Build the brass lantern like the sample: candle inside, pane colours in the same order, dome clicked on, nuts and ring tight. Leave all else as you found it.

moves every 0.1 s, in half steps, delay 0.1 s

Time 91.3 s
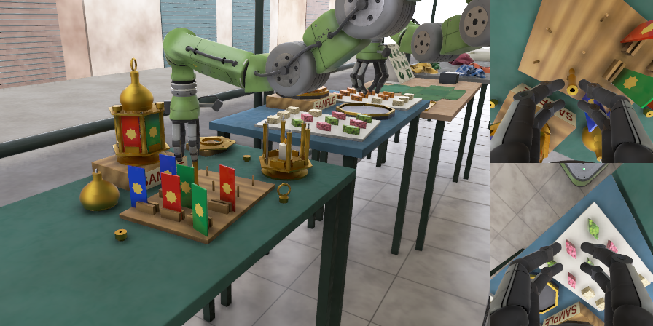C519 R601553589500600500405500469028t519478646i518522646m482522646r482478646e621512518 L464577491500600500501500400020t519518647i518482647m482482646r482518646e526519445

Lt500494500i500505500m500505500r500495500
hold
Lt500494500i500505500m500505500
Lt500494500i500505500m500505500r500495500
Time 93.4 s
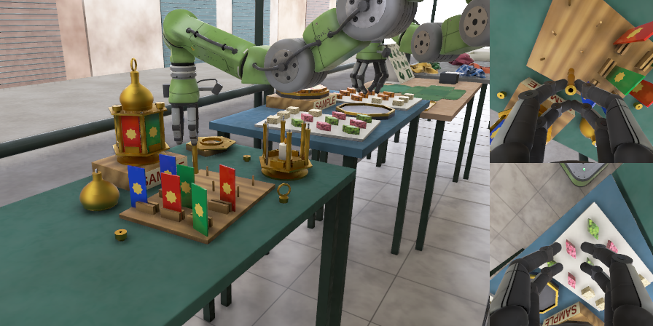C519 R601553589500600500405500469028t519478646i518522646m482522646r482478646e621512518 L464565491500600500504500400007t519511646i518487646m482496645r482505645e525517445

L520406508500486500500
L540422518498486498500
L564446532498486498500
L582466542500484498500
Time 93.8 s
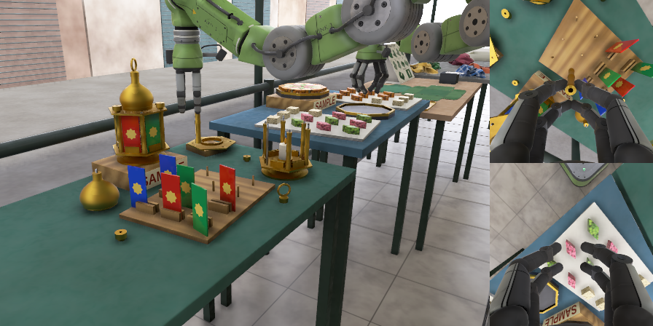C519 R601553589500600500405500469028t519478646i518522646m482522646r482478646e621512518 L468546493499600500514500401007t519510646i518487646m482496645r482505645e525511448

L590478544500484498500
L590480544498486500500
L586482544498486500500
L584484544500486498500
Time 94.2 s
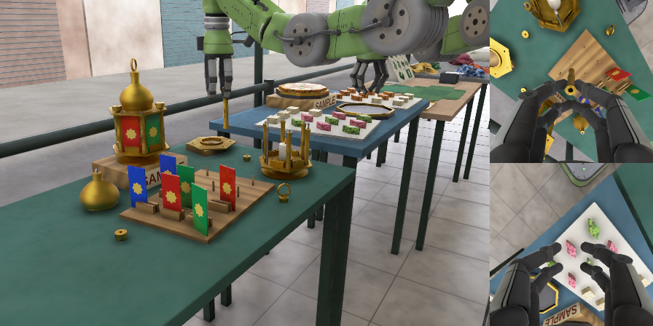C519 R601553589500600500405500469028t519478646i518522646m482522646r482478646e621512518 L486541503499600500524500403007t519510646i518487646m482496645r482505645e535506450

L576486540502488498500
L566492534500490498500
L556500528500492498500
L546504522
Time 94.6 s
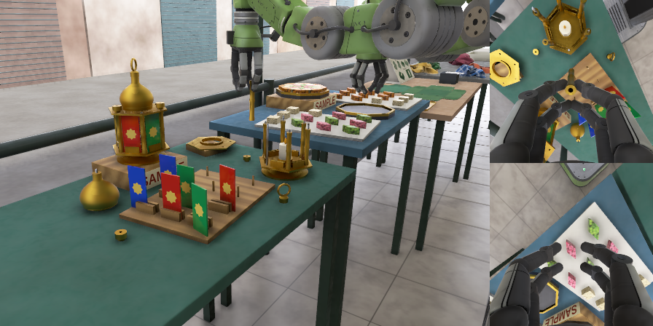C519 R601553589500600500405500469028t519478646i518522646m482522646r482478646e621512518 L502538512499600500533500406007t519510646i518487646m482496645r482505645e543504453

L534506514
L524506508
L514504504
L508502502
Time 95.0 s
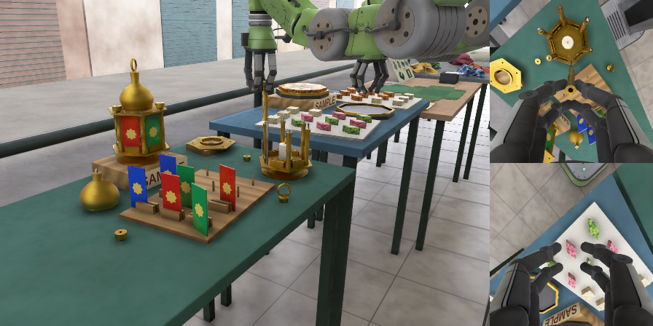C519 R601553589500600500405500469028t519478646i518522646m482522646r482478646e621512518 L509540516500600500535500406007t519510646i518487646m482496645r482505645e546505454

hold
hold
hold
L500498496500498500500
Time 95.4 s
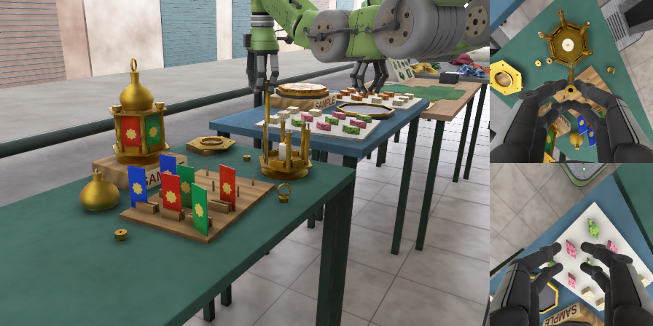C519 R601553589500600500405500469028t519478646i518522646m482522646r482478646e621512518 L510540517500600500535500406007t519510646i518487646m482496645r482505645e546506455

hold
hold
hold
hold
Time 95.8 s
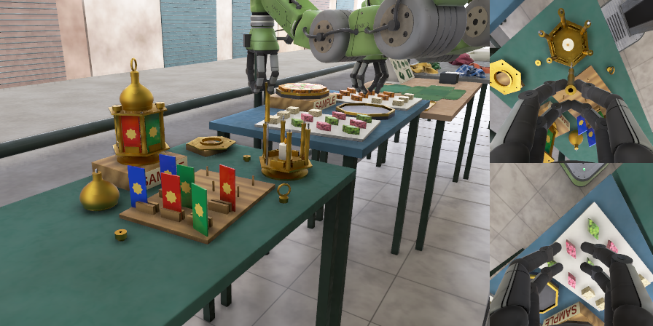C519 R601553589500600500405500469028t519478646i518522646m482522646r482478646e621512518 L510540517500600500536500407007t519510646i518487646m482496645r482505645e546506455

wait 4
L502500496
L504504496
L504508496
L502508496e502504500
L500510496e500502500
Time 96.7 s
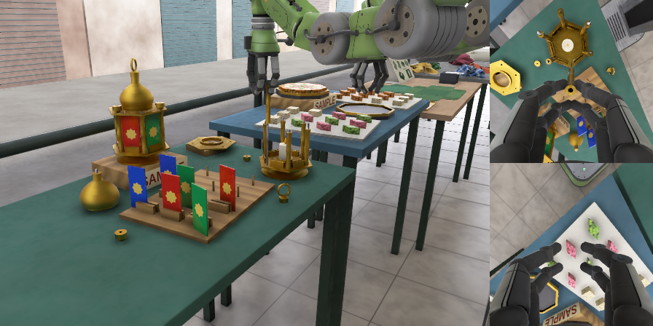C519 R601553589500600500405500469028t519478646i518522646m482522646r482478646e621512518 L511542517500600500536500407007t519510646i518487646m482496645r482505645e547507454

L500510496e500504500
L500508496e500504500
hold
hold
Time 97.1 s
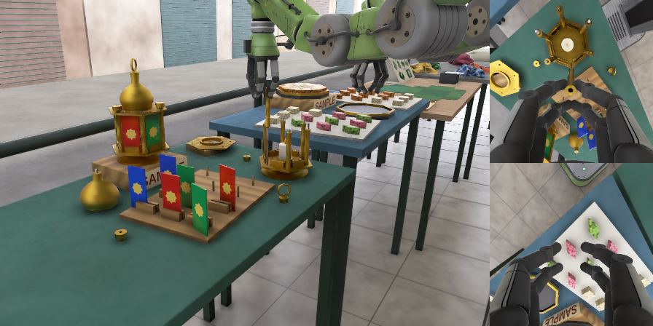C519 R601553589500600500405500469028t519478646i518522646m482522646r482478646e621512518 L511544517500600500536500407007t519510646i518487646m482496645r482505645e547507454

L502518498
L502540498e502524496
L500558496e504528490
L500566496
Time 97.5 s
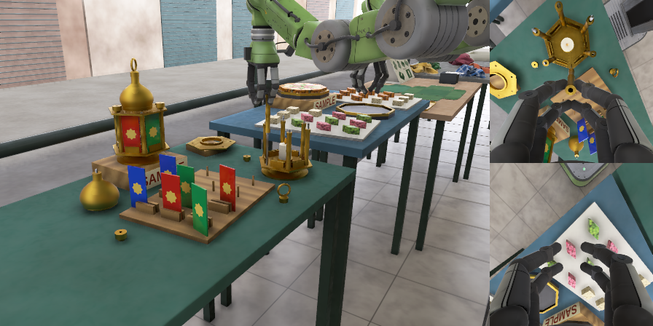C519 R601553589500600500405500469028t519478646i518522646m482522646r482478646e621512518 L511550517500600500536500407007t519510646i518487646m482496645r482505645e547510453

L500566496
L502560496
L502554496
L502546496
